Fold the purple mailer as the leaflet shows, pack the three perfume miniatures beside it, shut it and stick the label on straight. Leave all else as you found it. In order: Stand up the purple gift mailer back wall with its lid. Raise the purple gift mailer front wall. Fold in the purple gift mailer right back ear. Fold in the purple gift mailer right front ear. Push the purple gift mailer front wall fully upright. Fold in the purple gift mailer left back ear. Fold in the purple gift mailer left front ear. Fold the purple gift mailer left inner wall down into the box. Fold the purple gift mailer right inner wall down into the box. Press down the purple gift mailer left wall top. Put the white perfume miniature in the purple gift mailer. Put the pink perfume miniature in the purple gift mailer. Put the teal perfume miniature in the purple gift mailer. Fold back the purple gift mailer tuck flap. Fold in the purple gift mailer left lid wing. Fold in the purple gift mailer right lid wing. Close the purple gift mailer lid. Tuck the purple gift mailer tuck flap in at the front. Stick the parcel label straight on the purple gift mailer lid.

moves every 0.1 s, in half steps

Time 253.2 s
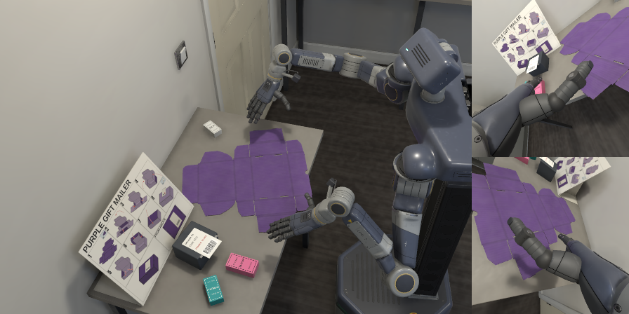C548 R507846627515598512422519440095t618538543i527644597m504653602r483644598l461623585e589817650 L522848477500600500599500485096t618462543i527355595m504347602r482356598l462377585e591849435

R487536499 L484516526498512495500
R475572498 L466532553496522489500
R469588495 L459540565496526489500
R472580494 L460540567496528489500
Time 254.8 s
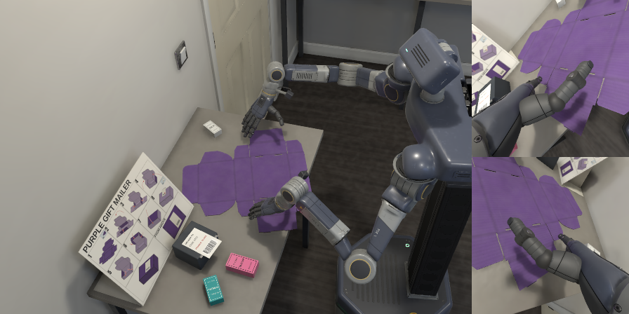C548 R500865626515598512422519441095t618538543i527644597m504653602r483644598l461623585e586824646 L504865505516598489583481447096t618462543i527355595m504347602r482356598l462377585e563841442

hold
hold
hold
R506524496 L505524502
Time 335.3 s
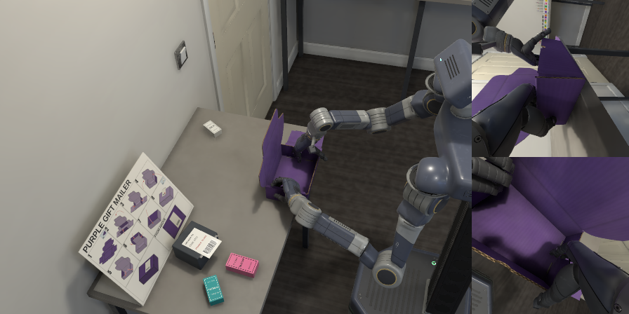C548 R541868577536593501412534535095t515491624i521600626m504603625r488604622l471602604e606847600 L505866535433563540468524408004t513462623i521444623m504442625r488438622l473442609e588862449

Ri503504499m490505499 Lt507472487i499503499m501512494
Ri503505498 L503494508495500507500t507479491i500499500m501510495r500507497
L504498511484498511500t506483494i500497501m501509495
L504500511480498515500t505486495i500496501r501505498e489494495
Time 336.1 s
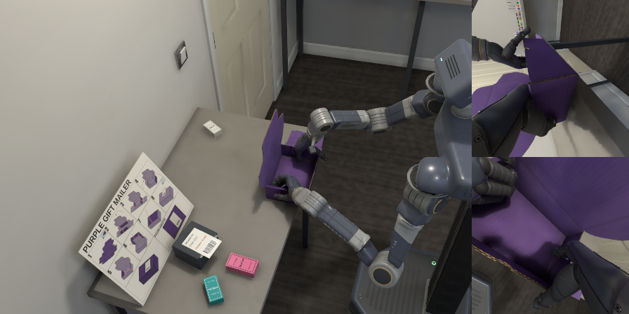C548 R541868577537593502412534534096t515491624i521601626m504604625r487603621l471602604e606847600 L505867536423558525467497406006t514464624i521442623m504444624r488442621l473442609e585860449

Ri504506497r508500500 L504526506t504491497i500499500m501504498
Ri504507497m490503500 L502530505i500499500
Ri504508496 L502534505t502489497m500500501
Ri504509496m490502500 L500538504
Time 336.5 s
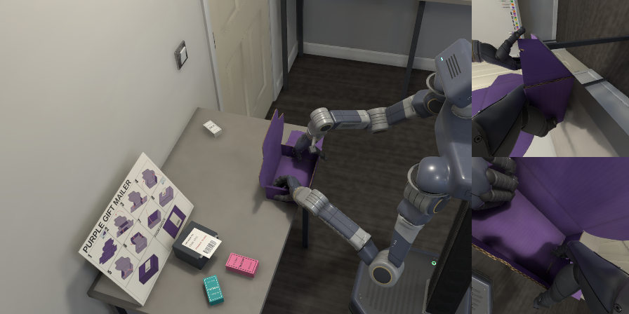C548 R541868577537593502412534534096t515491624i521601626m504604625r488605621l471602604e606846600 L506869536423559523468495405007t514465624i521441623m505445623r488442621l473442609e585860449

Ri504510495r507498500 L500540504
Ri504511495 L500540504t504489497
Ri504511495r507497501 L498542505
Ri504512494m490500500
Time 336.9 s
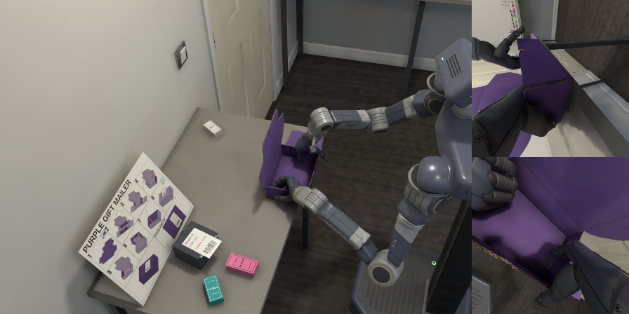C548 R541868577537593502412534534096t515491624i521602625m504605625r488605621l471602604e606846600 L506870536425562521469495405008t512466624i521441624m504444624r488442621l473442609e584860449

Ri504513494m490500501 L498540505
Ri504513494r507496501
Ri504513494m490499501r507495501
Ri503511494 L496536505t505487496i500501500r500501500
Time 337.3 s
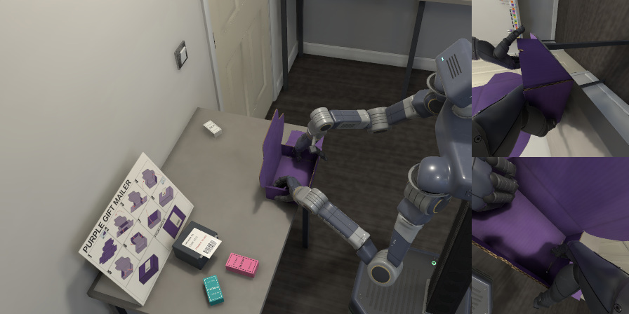C548 R541868577537593502412534534096t515491624i522605625m504604625r488605622l471602604e606846600 L506871536425563521470495405008t512466624i521441624m504444624r488442621l473442609e584860449

R504516500 L496528505503506512500t506476490i500506498m500504498r500502499
R504510500i502510495m490499501r507496500e491492505 L497516503t507466484i499512496m500507497r500503499
R503508499i501507496 L497506501505504513500t507467484r500503499
R505510498i500505497 L497496501t507466484i500510496m501508497l500501500
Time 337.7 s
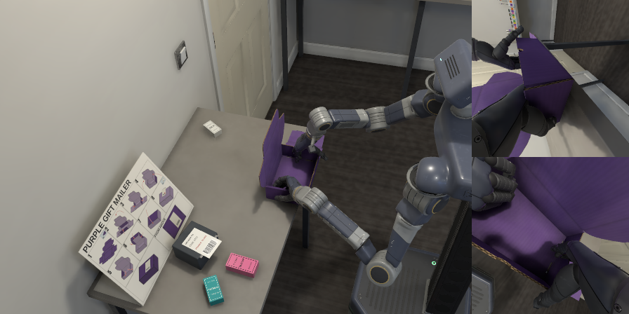C548 R541868577538592501413536534096t515491624i524611622m504603626r488600622l471602604e605846601 L506870535425563520470494405004t513463623i520444623m504444624r488444621l473442609e584861449

R513510495501502492500i499503497 L500494500506506511500i500511495m501509496
R522510490501504492500i499502498r507501499 L504496500507510510500r500503499l500501500
R527510488503506493500i499502498 L509496500505512509500t504473488i499508497m500508497r500502499
R528512486503506493500i499499500m490499500r506502499 L512498499506512507500t504474488m500508496
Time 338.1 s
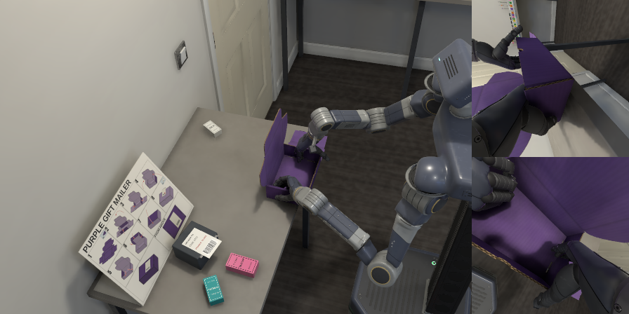C548 R543868576538592500414536536096t515491624i523610623m504604626r488600622l471602604e606847600 L506870536424561522467494406004t514462624i521443623m505444625r487444621l473443609e585861449

Ri499495502m490498500 Lt504471486i499510496m500509496r501503499
R511512496i499495502r507502499 Lt505467483i499512495m500510495
Ri499496501m490497500r507502499 L502500501503504503500
hold
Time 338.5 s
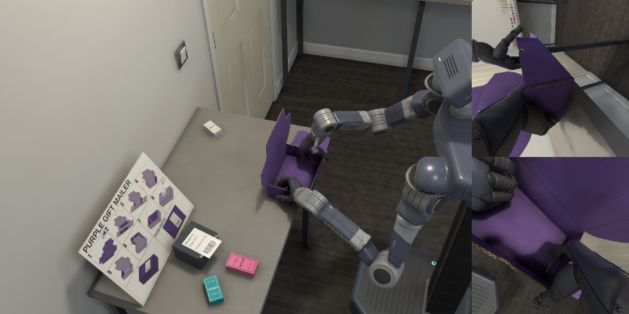C548 R545868574538592499415535539096t515491624i521606624m504604625r487602622l471602604e607848600 L507870535424560525464494407004t514463624i520444623m504444625r488444621l473443609e585861448

Ri499495502m490496500r507502499 Lt503474488i500509496m500508496r500502499
R507518499i500494502 L504498502t501489497i500504499m500503499r500501500
R507524499i500493502 Lt500501500i500499500m500499500r500499500l500499500
R509524500i500493502r507502499 Lt500502500i500498500m500498500r500498500l500498500
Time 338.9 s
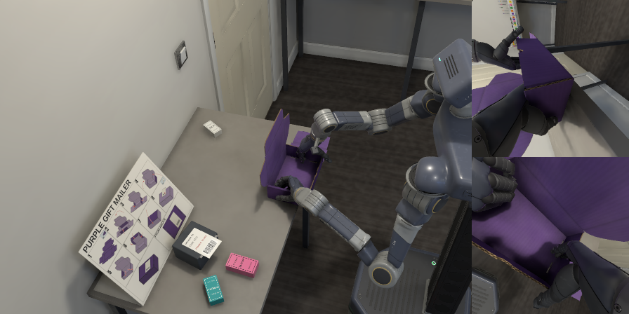C548 R545868574537593499415535539096t515491624i521605624m504603625r487603622l471602604e607848600 L507870535424560525464494407005t515464624i520444623m504444625r488444621l473443609e585861448

Ri500493502m490497499 L503498503t499502499i500496500m500496500r500496500l500496500
Rr507501499 Lt499502499i500495500m500495500r500495500l500495500
L501498503t500511499i500487501m500488500r500488500l500487500
R512522499i501492502 L501498503t500522499i501479502m500483500r500482501l500485501
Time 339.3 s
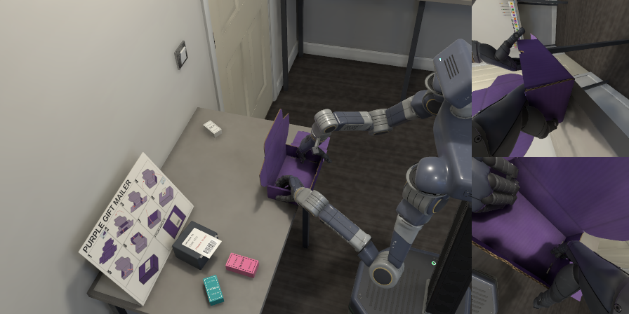C548 R544868574536593499414534539096t515491624i520604625m504602625r487604621l471602604e608848600 L508869536424559527463494407015t514468624i520439623m504439625r488439621l473438609e586861448

L501498503t501523500i501477502m500480500r500479501l499481500
Lt501514501i501486501m500485501r500485500l500485499
Ri501491503m491498500r507500499 L501498503i500496500m500492500l500490499
L501498503
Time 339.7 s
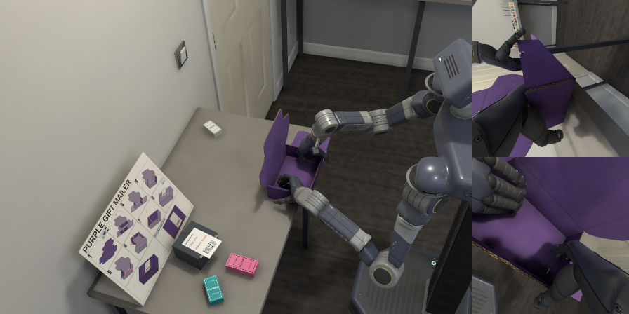C548 R544868574536593499414533539096t515491624i520604625m504602625r487604621l471602604e608848600 L508869536424559527463495407060t515491624i521415626m504417626r488416621l472415609e586861448

L501498503
L501498503
Ri501491502 L501498503
Ri501490503 L501498503
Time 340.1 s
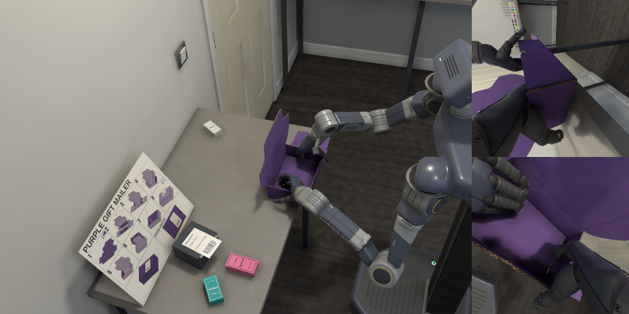C548 R544868574536593499414533539096t515491624i521604625m504602625r487603621l471602604e608848600 L508868537424559527463495407060t515491625i521416626m504416625r488416621l472413609e585861449

Rm491498501 L504496502499500497500
Ri502489503 L505476498493498482500
Rm491499500 L510454493485498465500
Rm491499500r507501500 L510446493482498455500
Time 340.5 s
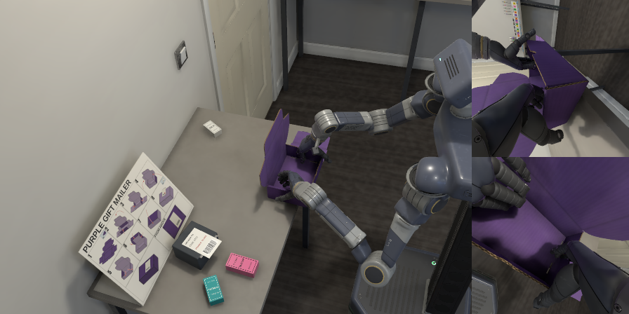C548 R544868574536593499414533539096t515491624i521603625m504602626r487603621l471602604e608848600 L509864536432569523463494407060t515491625i521416626m504416625r488416621l472413609e576856447

R512520499500498485500 L509450495481496453500
Ri501489503 L505456498481496454500
Rr508500499 L505460502481498454500
L512470523482496455500e429434537
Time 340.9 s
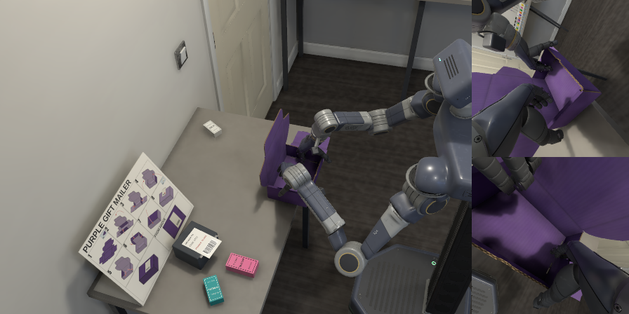C548 R544868574536593499414533539096t515491624i521603625m504602626r487603622l471602604e608848600 L512855535460591511463494407060t515491625i521416626m504416625r488416621l472413609e556841450

L518480545483494458500
L522488564485492460500
Rm491500500 L525494572486492463500
L518498549491496476500
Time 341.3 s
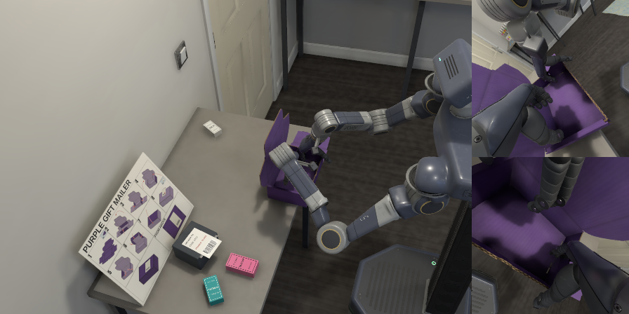C548 R544868574536593499414534539095t515491624i522600626m504602626r488603622l471602604e608848600 L516852545486599499466495406060t515491625i521416626m504416625r488416621l472413609e545830464

Ri500493501 L507500518
Ri500495500
Ri500497500
R510520498i500503498
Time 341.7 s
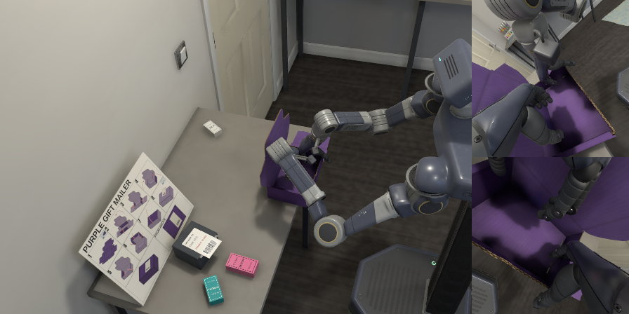C548 R545868574536593499414534539091t515491624i521592628m504603625r487603621l471602604e608848600 L518852549493600496466494406060t515491625i521416626m504416625r488416621l472413609e544829467

Ri500508497
Ri500511496
Ri500513495 L502502501
Ri500516495
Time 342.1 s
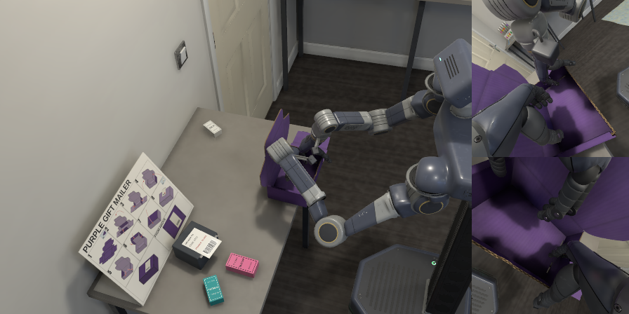C548 R545868574537593499415534539092t515491624i521593628m504604625r487604621l471602604e608848600 L518852549493600497466495406060t515491625i521416626m504416625r488416621l472413609e544830467

Ri500517493 L500502500
Ri500518494
Ri500517495m492498501
Rm492497501r508499500 L499516502
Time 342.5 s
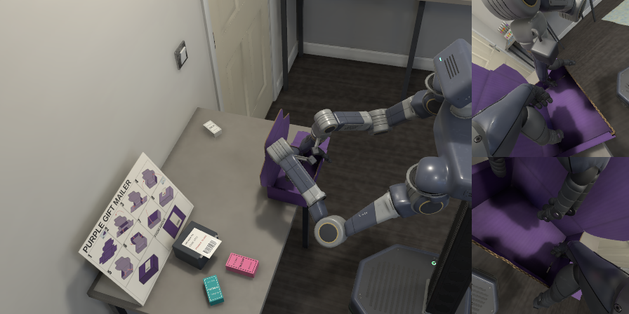C548 R545868574537593499415534539096t515491624i520602624m504604625r487604621l471602604e607848600 L518852549493600497466495406060t515491625i521416626m504416625r488416621l472413609e544830467

L497552503
Ri501510498 L494580504
Ri501507498r507498500 L493588506e520530498
Ri501507498 L496578505e516524498
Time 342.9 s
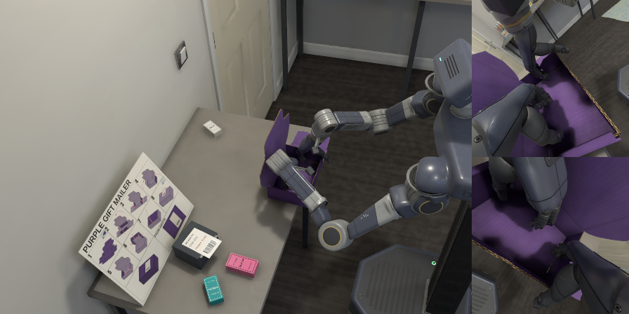C548 R545868574537593499414534539096t515491624i520604624m504604625r487604621l471602604e608848600 L517869550493600497466494406060t515491625i521416626m504416625r488416621l472413609e548835467

Ri502507498 L499562502
R512516499i502506498m492497500 L500540500
R514500497m492496500 L499530497i500498500
R512482497i502504498r507497501e481480509 Li501497501
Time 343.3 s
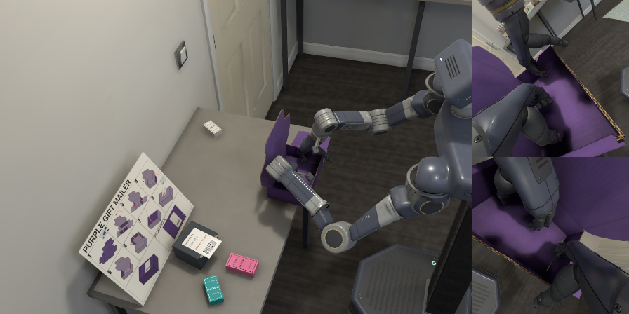C548 R546867574539592498415537538096t515492624i522609623m504606625r488605621l471602604e607848600 L517873551494600500466498406058t515491625i521419624m504416625r488416621l472413609e550838466

R508462497m492493501e472456534 Li500496501
R508444497i499495502r507496501e466428557 L498528495492500503500i500495502
R510434498i499494503m493494501e466412564 Li499494502m500499501
R510430498m494495500r506496500e468404558 L500528496
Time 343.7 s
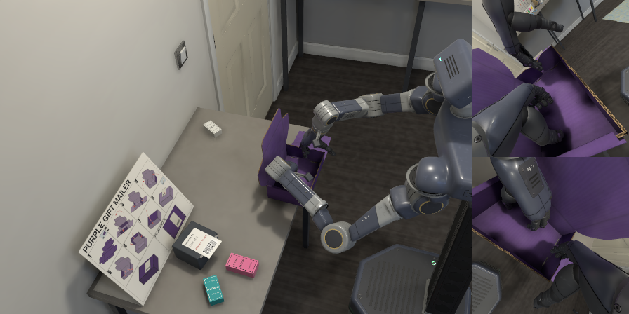C548 R548856573542591499416539538096t515492624i521605624m502602626r489604622l471602604e601835610 L517873551495600501465499406059t515491625i522419625m504416625r488416621l472413609e550838466

R515426496e473398552 L500528496i498493501
R515438496m497498499r502499500e481414538
R507470499i500499500m501503499r499502499e492456518 Li498492501
Rm502504499r498503499
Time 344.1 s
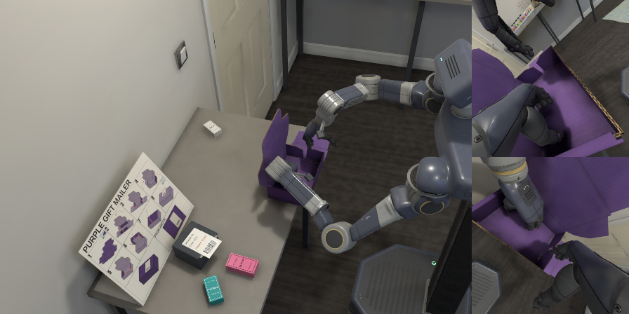C548 R550846572541591500416538539094t515491624i521603625m501600625r489601622l471602604e597818618 L517872551495600501465499406060t515491625i521418625m504415626r488416621l472413609e550838466

Rm502503500 Li499492500m500500499
Rm502501500r499501500 Li499491500
hold
Rm501500500 Li499491500
R498502504
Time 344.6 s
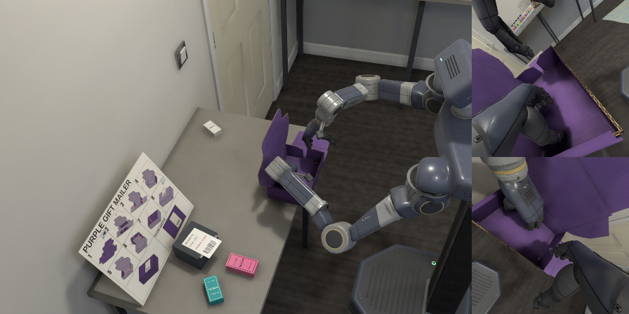C548 R550846572542591500416539538096t515491624i521602625m504602625r488603622l471602604e597818618 L517873550495600501465499406060t515491625i521417625m504415625r488416621l472413609e550838466

Li499490500
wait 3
Rt500499500i500501500m500501500 Li498490501
Rt500498500i500502500m500502500r500501500
Rt500497499i500503499m500503500r500502500l500501499 Li498489500
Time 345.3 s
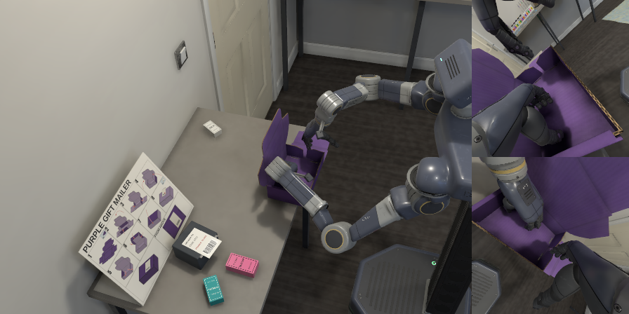C548 R550846572542591500416539539096t515490624i521604625m504603625r488604622l471602604e597819618 L517872550495600501465499406060t515491625i521417626m504415625r488416621l472413609e550838466

Rm500503500r500503500l500502499
hold
Li499489500
Rl501501500 Li499488500
hold
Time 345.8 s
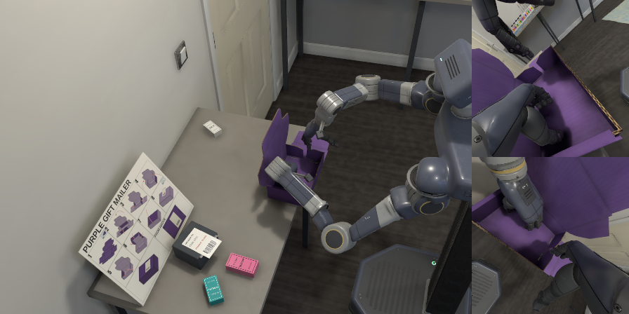C548 R550846572542591500416539539096t515488623i521603625m504606625r488607622l472604603e597819618 L517873550495600501465499406060t515491625i521417625m504415625r488416621l472413609e550838466

R503496508499490502500e509488515
R509486519497466507500e528464541
R513480530495448511500e547466553
R516478533495442511500e555486548
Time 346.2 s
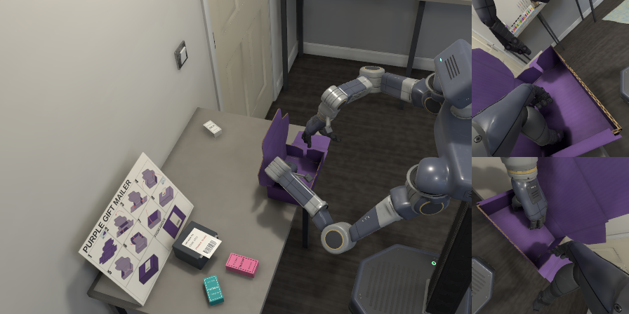C548 R551843576537593507408535518096t515488623i521603625m504606625r488607622l473603603e603813625 L517872550495600501465499406060t515491625i521416626m504415625r488416621l472413609e550838466

R517478536496442514500e561502540 Li498488499
R520480544495442515500e575514539
R525484552495444517500e589524537
R529486563493446521500
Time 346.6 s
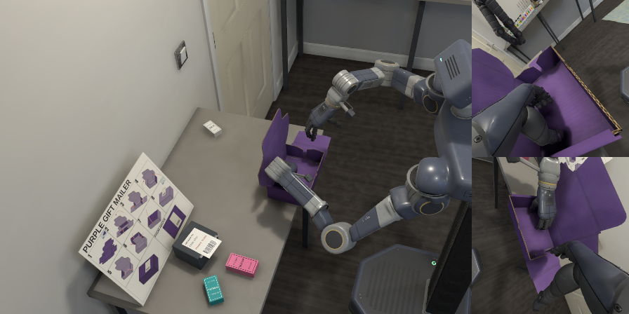C548 R555839585520596517406524476096t515488623i521604625m504606625r488607622l473603603e619816634 L517873550495600501465499406061t515491625i521416625m504415625r488416621l472413609e550838466

R534490576485452524500 Li498488500
R542498595475462528500
R547508603464476532500
R545516602457490534500
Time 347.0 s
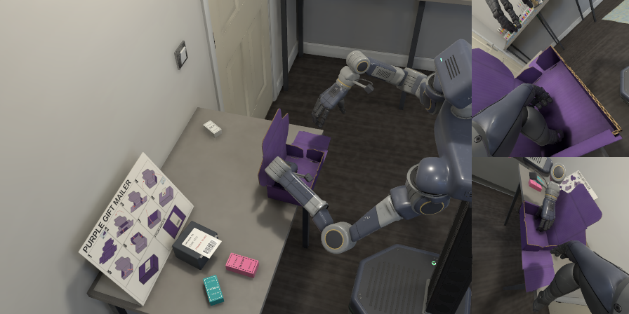C548 R563838603495600501414497449096t515488623i521604625m504606625r488607622l472603603e647832632 L517873550495600501465499406060t515491625i521416625m504415625r488416621l472413609e550838466

R540522594454500535500e587582431 Li498487500
R536528583454506535500e561572426
R532534573456510535500e536566422 Li499486500
R529542563459512539500e520562419
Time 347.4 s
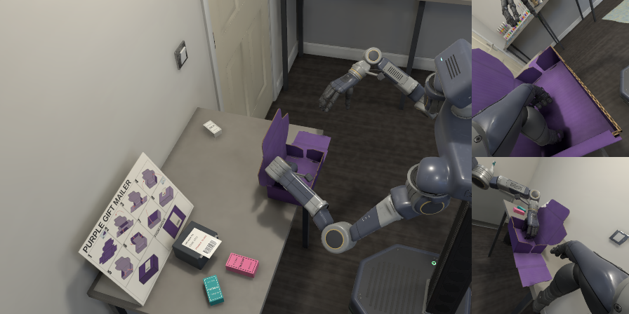C548 R570843620468589468419457460096t515488623i521604625m504606625r488607622l472603603e661849616 L517873550495600501465499406060t515491625i521417625m504415625r488416621l472413609e550838466

R528550556464512543500
R528558547469514545500
R522568534475516548500
R514578517483520549500
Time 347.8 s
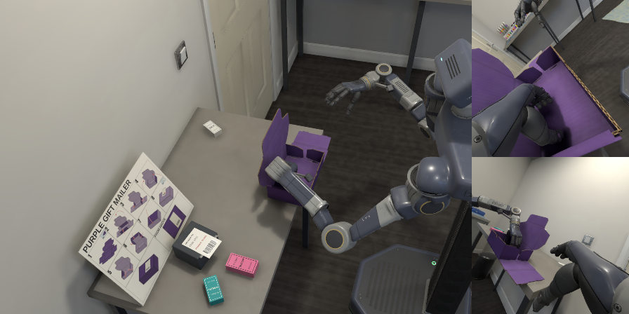C548 R575852629441566455434427480096t515488623i521604625m504606625r488607622l472603603e661860598 L517872550495600501465499406060t515491625i521416625m504415625r488416621l472413609e550838466

R507586499493524551500
R501590483501528548500 Li499485500
R496594470507532544500
R490596458512536542500 Li499485499
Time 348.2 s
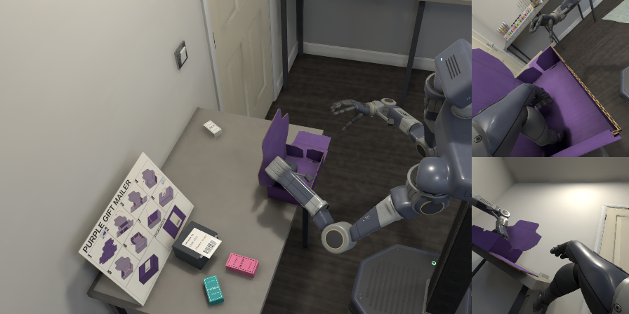C548 R575872627410532469468405495096t515488623i521604625m504606625r488607622l472603603e654867579 L517872550495600501465499406060t515491625i521416626m504415625r488416621l472413609e550838466

R486594446519540537500
R485586430527542527500
R487580416531544520500
R486578411532546516500
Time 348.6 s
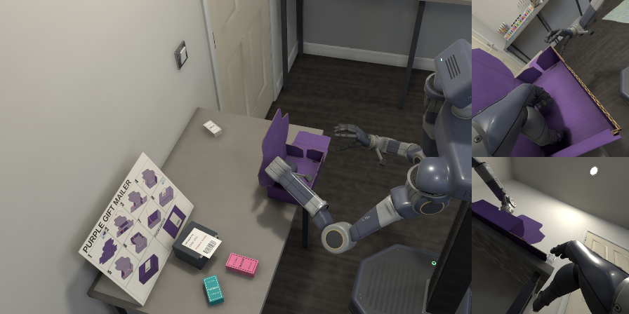C548 R573890613401512504488402485096t515488623i521604625m504606625r488607622l472603603e648868562 L517872550495600501465499406061t515491625i521416626m504415625r488416621l472413609e550838466

R489562430526538511500
R493532466514520504500
hold
hold
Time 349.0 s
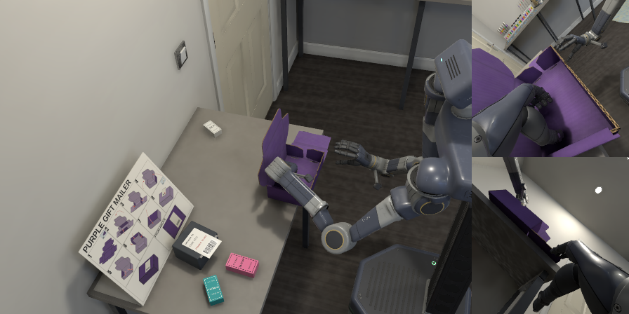C548 R571898603403505523489404475096t515488623i521604625m504606625r488607622l472603603e646867556 L517872550495600501465499406061t515491625i521415626m504415625r488416621l472413609e550838466

R499502506
R486502511t500511502i500492501m500492500r500492500l500494503
R460498522502500501500t500515502i500488501m500488500r500488500l500490505
R443494530m500488500r500488500l500490505 Li499487499
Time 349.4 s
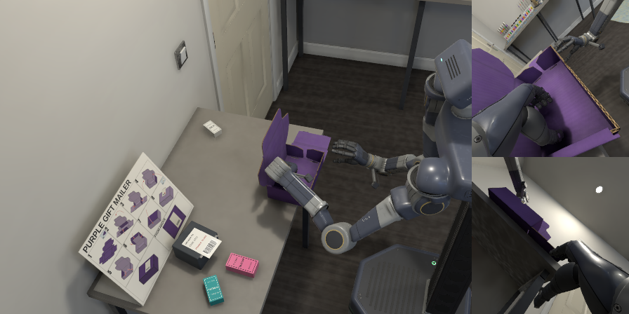C548 R569897605403505522489404475092t515493624i521598627m504602625r488602622l473599605e649867560 L517872550495600501465499406061t515491625i521415626m504415625r488416621l472413609e550838466

R441488529499500502500i500495498m500488500r500488500l500489503
R454474521499502502500t500504500i500494499m500488500r500488500l500489502
R474452508497504501500t500500498i500490500m500488500r500489500l500494500
R491434500497502501500t500501498i500495500m500495500r500495500l500497500 Li499486499
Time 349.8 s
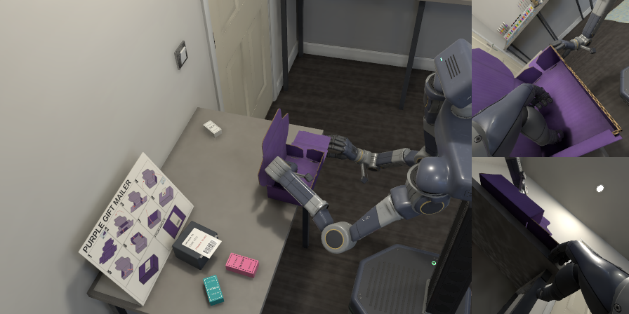C548 R558891609403504523490404475065t515505625i521586626m504584625r488584622l473583609e651868565 L517873550495600501465499406060t515491625i521416625m504415625r488416621l472413609e550838466

R497428497498498499500t500508499i500496500m500497500r500497500
R496430494499492497500t500502500i500499500
R494432489502486495500t500512499i500492499m500495499 Li499487499
R490434483505480493500t501525497i500484498m500493499
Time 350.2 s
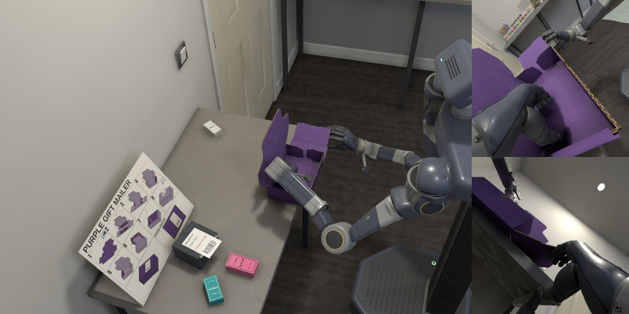C548 R557875607402506518489404474055t515510624i521581625m504579625r488581622l473582609e647866551 L517873550495600501465499406061t515491625i521415625m504415625r488416621l472413609e550838466

R485436478504476491500t502534493i499481497m500492498
R476440481506474487500t499494501i500505501m500505501
R462446488509470484500m500509502 Li499487500
R449458497508470486500t499480503m500510502
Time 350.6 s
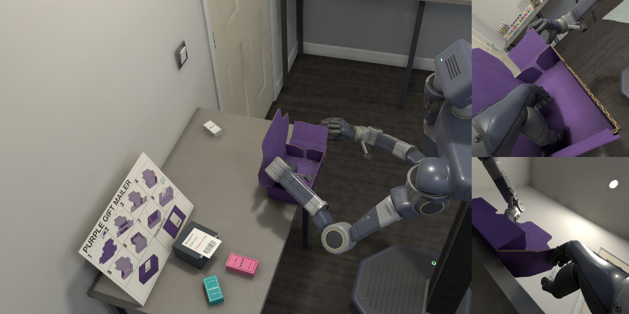C548 R552862602401515498486407467041t515521624i521575625m504579625r488581622l473582609e649867555 L517873550495600501465499406061t515491625i521415625m504415625r488416621l472413609e550838466

R440470507506474487500i500506500m500503500 Li499488500
R432478510502480490500i500504500m500499500
R429480508501486494500
R443486506499492497500e492488584
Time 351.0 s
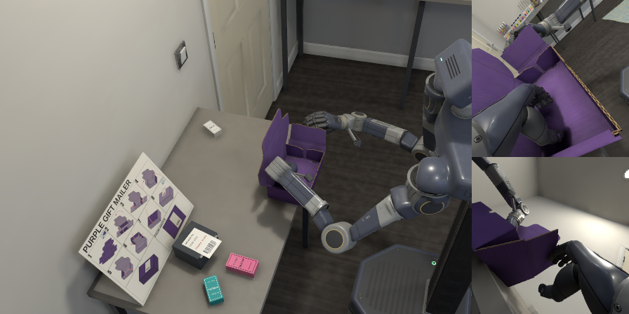C548 R540857602404522484485409462052t515514624i521580626m504581626r488581622l473582609e650867580 L517873550494600501465499406061t515491625i521416625m504415625r488416621l472413609e550838466

R470496504
hold
R499502502
hold
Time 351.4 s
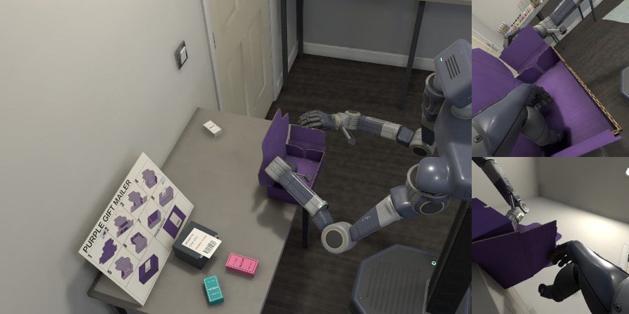C548 R535856602404523482485409462052t515514624i521581626m504581626r488581622l473582609e650866585 L517873550495600501465499406061t515491625i521416625m504415625r488416621l472413609e550838466

R494496489501500498500i501501499
R485488460506500496500
R475488437513502495500 Li498486500
R471498431518502493500
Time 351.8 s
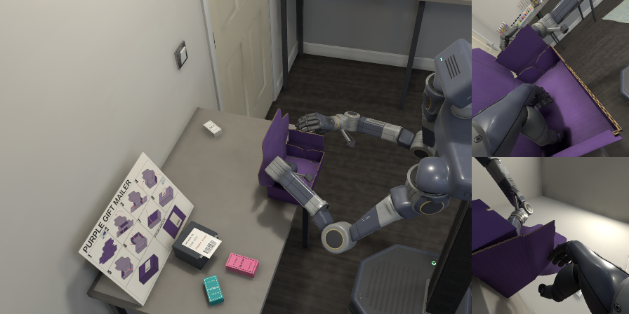C548 R533854597405525483484410459052t515514624i521581625m504581626r488581622l473582609e650867581 L517873550495600501465499406060t515491625i521416625m504415625r488416621l472413609e550838466

R474508440525500489500
R484512462532498486500i500501501
R490512478538498484500
R491510485540500483500i501501501e503496528
